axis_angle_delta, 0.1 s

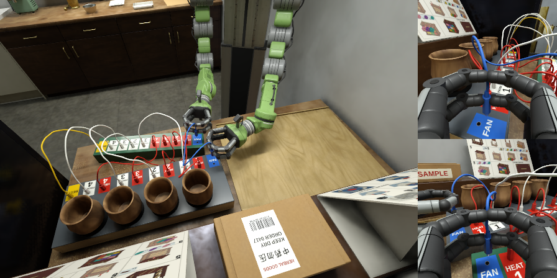R 680 -43 1000, 99 14 -3, 14 -99 1, 0, tips 18 -5 129, 18 6 130, -18 11 128, -18 -10 128. L 755 37 999, 76 -65 -6, -65 -76 -1, 0, tips 19 5 128, 18 -5 130, -18 -11 129, -18 10 128. Base. Camera 1165 185 1544, -63 -22 -75, -29 95 -4

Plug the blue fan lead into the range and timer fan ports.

right position: 0.6 0.2 -1.4; rotation: -0.94 0.34 0.01 0.1; thumb: 0.0 2.2 -1.9; index: 0.0 -3.4 -3.4; middle: 0.0 -3.3 -2.9; ring: 0.0 3.2 -2.8
left position: 1.0 0.5 -1.5; rotation: -0.65 0.75 0.11 0.1; thumb: 0.0 -2.2 -1.8; index: 0.0 3.3 -3.3; middle: 0.0 3.3 -2.9; ring: 0.0 -3.2 -2.9
base: 0.0 0.0 0.0
